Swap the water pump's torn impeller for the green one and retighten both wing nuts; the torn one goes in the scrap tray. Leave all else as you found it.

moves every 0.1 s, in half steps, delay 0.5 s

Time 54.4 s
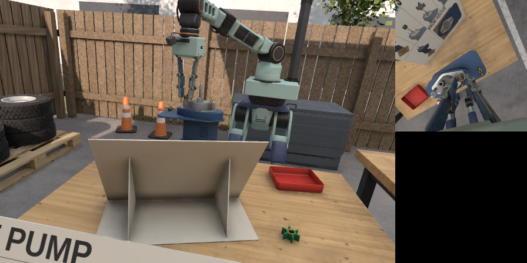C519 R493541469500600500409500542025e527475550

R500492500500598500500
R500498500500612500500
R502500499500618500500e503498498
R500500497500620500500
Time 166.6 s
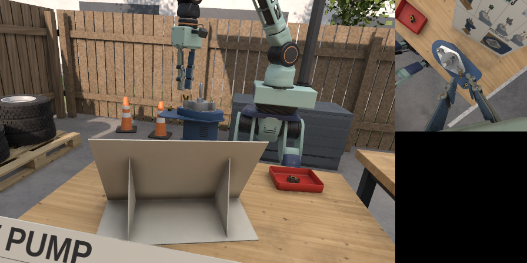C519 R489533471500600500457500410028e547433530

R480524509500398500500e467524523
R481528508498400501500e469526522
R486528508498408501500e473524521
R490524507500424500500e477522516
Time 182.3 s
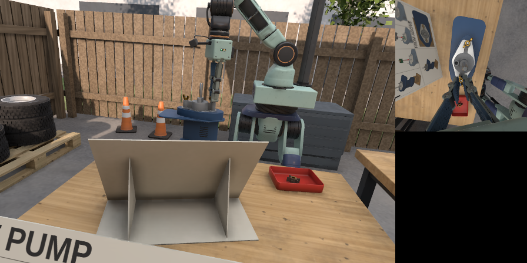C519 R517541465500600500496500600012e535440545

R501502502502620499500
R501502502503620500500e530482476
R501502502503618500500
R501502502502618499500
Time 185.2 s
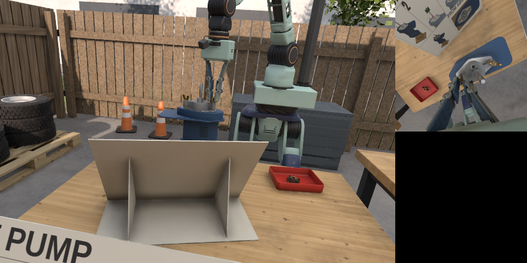C519 R517542465500600500407500537017e566425521

R500480500500428500500
R500490500500408500500
R500496500500392500500
R500500500500384500500e482502515
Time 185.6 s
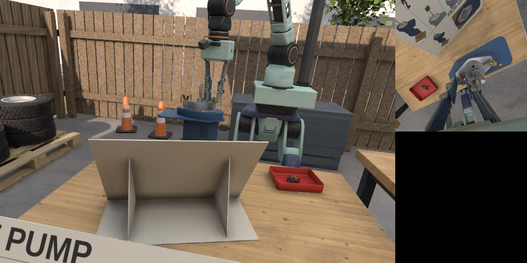C519 R517541465500600500406500535025e567425521

R500500500499378498500
R498500501499378498500
R500500500500380500500
R500502500500382500500
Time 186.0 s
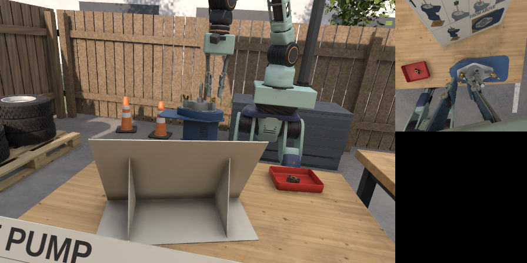C519 R517537465500600500401500486025e567424523

R500502500500380500500e477506516
R500500500500380500500
R500498500500382500500
R502500499500380500500
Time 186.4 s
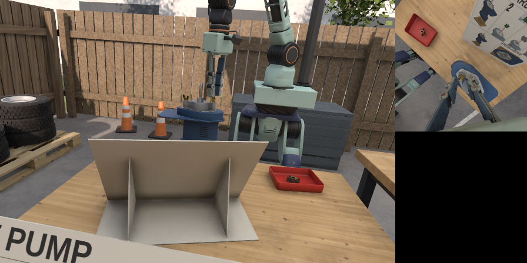C519 R517536465500600500449500414025e563424527

R500500500500378500500e472510520
R498500501500380500500
R498500501500382500500
R502502499502380499500
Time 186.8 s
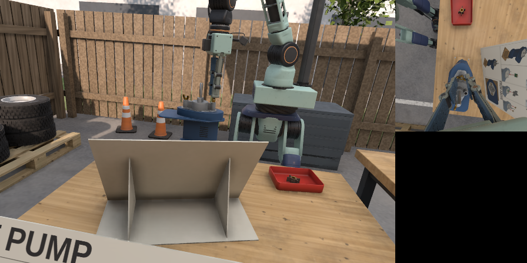C519 R517537465500600500534500406025e559425530

R502500499502382499500e466518521
R500500500499382498500
R498500501499380498500
R500500500500382500500
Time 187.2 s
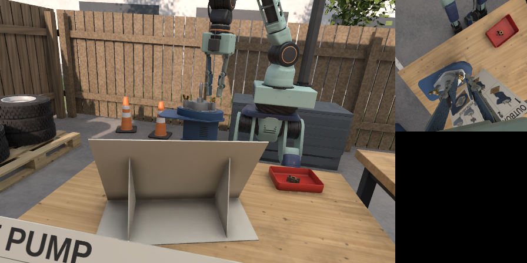C519 R517536465499600500595500469025e555427534

R499500498500382500500e461526525
R500500500500380500500
R498500501500380500500
R502500499500380500500e458536524
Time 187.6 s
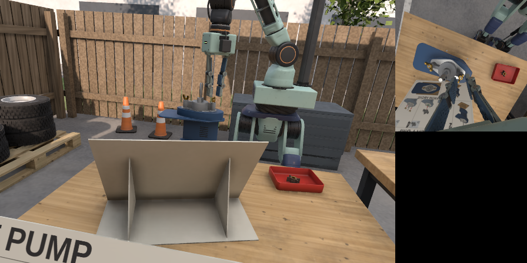C519 R517537465500600500577500564025e546431540

R502500499499380498500
R498504501499390498500
R500506500500404500500
R502514499500428500500
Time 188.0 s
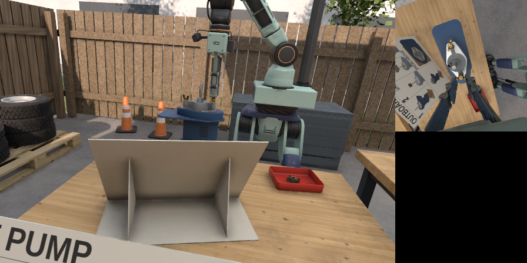C519 R517537465500600500510500600025e540436544

R500526500500450500500
R500528500500472500500
hold
hold
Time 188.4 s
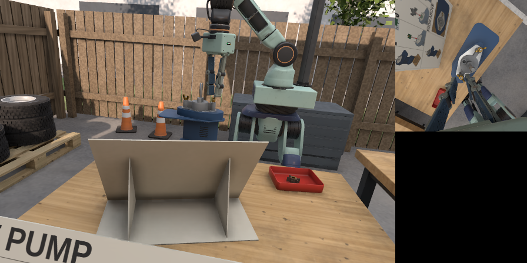C519 R517537465500600500424500565025e530445549

hold
hold
R500500500500500500475
hold
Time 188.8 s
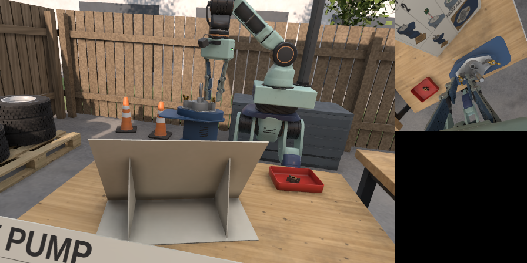C519 R517541465500600500407500538025e527449549

hold
hold
hold
hold
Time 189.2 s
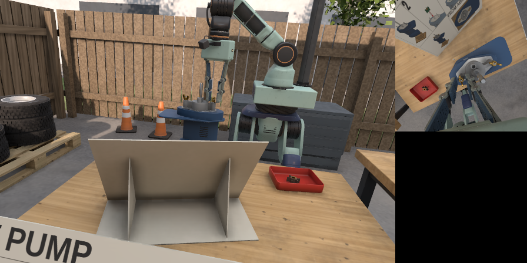C519 R517541465500600500407500537025e527449549

R500500500500526500500
R500500500500574500500e517478493
R500500500500608500500
R500500500500618500500
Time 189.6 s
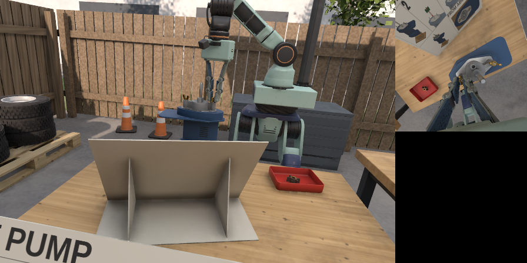C519 R517542465500600500407500537012e527449549

R500500500500620500500
R500500500500620500500e537466479
R500500500500618500500
R500502500500620500500
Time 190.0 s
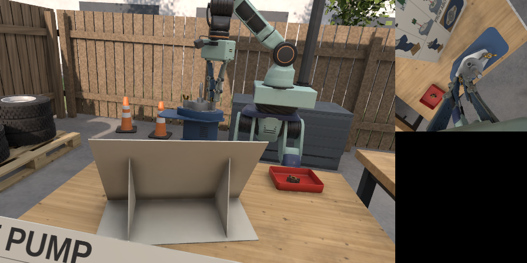C519 R517542465500600500434500575012e531444547

R500502500503620500500
R501502502503620500500e534478476
R501502502503622500500
R500502503500622500500
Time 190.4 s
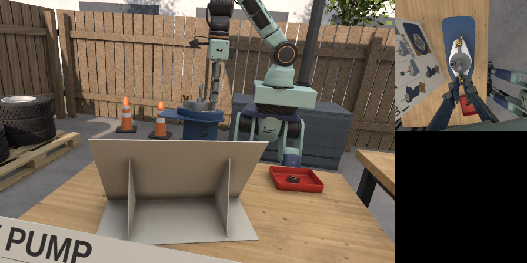C519 R517541465500600500507500600011e537438544

R500502503500620500500
R501502502502618499500e525488480
R501502502502620499500
R501502502502620499500
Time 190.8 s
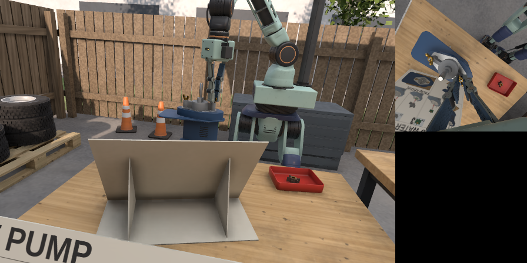C519 R517541465500600500588500547011e547431537

R501502502502620499500
R501502502502618499500e519494482
R501502502502618499500
R501502502502620499500
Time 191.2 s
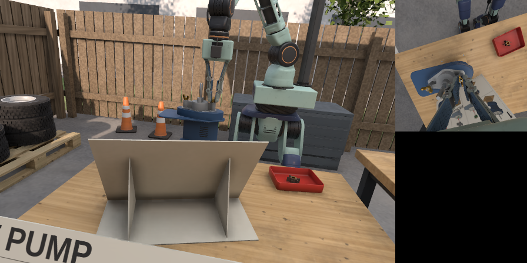C519 R517541465500600499592500460011e553428532

R501502502502620499500
R501502502502620499500e515498487
R501502502503618500500
R501502502503618500500
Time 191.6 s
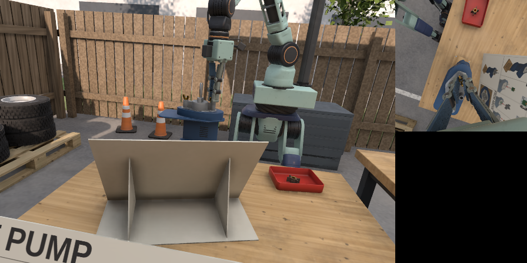C519 R517541465500600499527499404011e558426528

R501502502502620499500
R501502502500618500500
R501502502503622500500e512498486
R501502502503622500500
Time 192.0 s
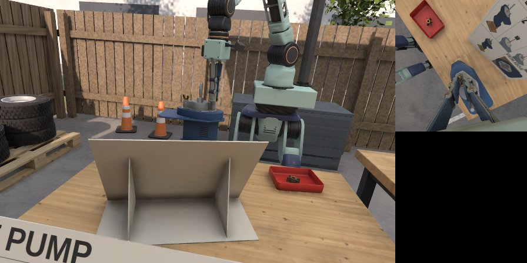C519 R517541465500600499451500413011e561426525

R501502502500594500500
R501502502500544500500
hold
hold
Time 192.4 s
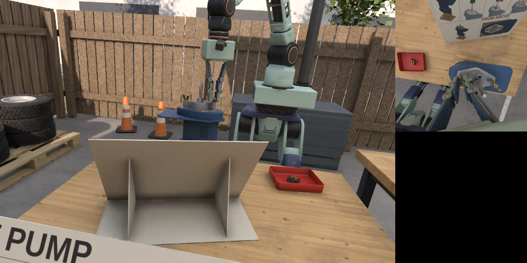C519 R517541465500600500400500495012e566425521

R501502502502500499513
hold
hold
hold
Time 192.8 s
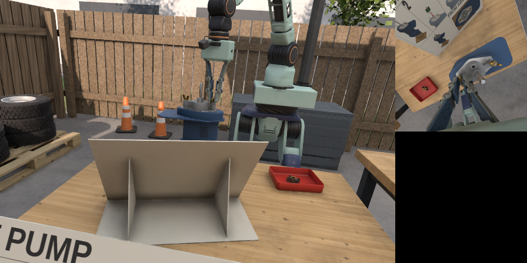C519 R517541465500600499407500537011e568425520

R499498498500498500500
R497486500500484500500
R498474501500466500500
R500474500498442501500
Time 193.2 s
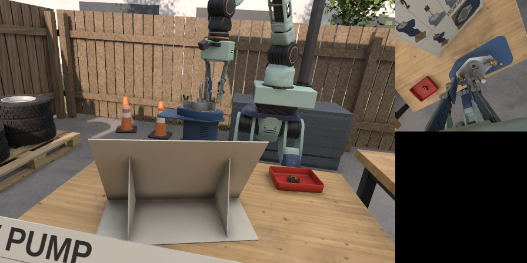C519 R517542465500600500407500537025e567425519

R502484499500418500500
R500494500500398500500
R499500498500386500500e483502517
R500500500500380500500
R500500500499380498500
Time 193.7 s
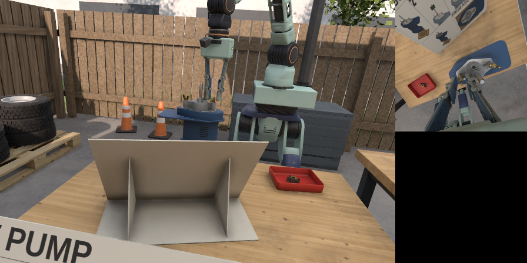C519 R517538465500600500402500520025e568424522

R500500500499380498500
R500500500500380500500
R500500500500382500500e480504517
R500500500500382500500
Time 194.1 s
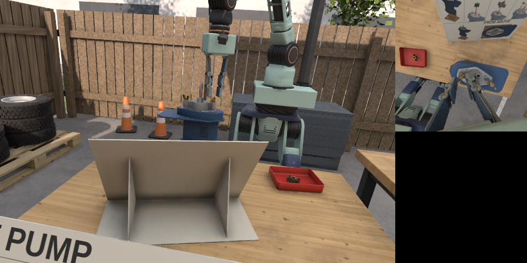C519 R517537465500600500411500455025e566424524

R498500501500382500500
R502500499500380500500
R502500499500380500500e476508517
R500500500500378500500
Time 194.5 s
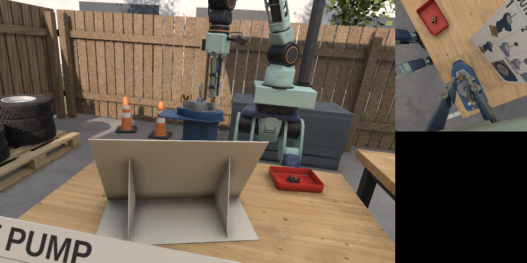C519 R517537465500600500480500402025e563424527

R498502501499380498500
R500500500500380500500
R500500500500380500500e472514520
R500500500500380500500
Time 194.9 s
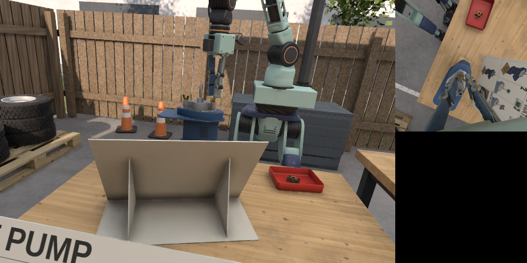C519 R517537465500600500563500422025e559425530

R500500500500382500500
R500500500500382500500e465518523
R500500500500380500500
R500500500500382500500
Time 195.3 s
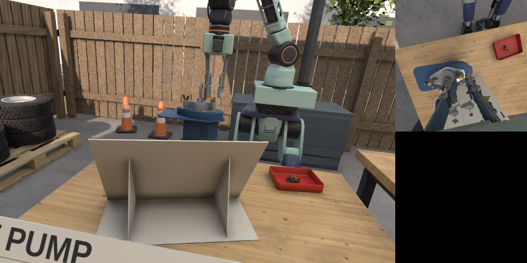C519 R517537465500600500599500513025e553428535

R502500499500382500500
R500500500500380500500e458532524
R498500501500378500500
R498502501500382500500
